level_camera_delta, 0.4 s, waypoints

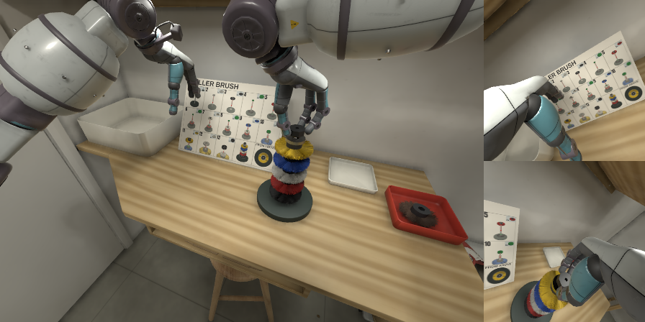R 132 220 426, 6 100 2, 93 -6 37, 31, tips 20 30 153, 34 79 154, 8 83 154. L -174 217 595, 0 100 0, -25 0 -97, 119, tips 22 14 152, 30 -130 154, 6 -130 154. Camera 1256, 0 60 80, 100 0 0

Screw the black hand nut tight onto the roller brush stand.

R500502500501481499504t500497500i500503500m500503500 L500500500
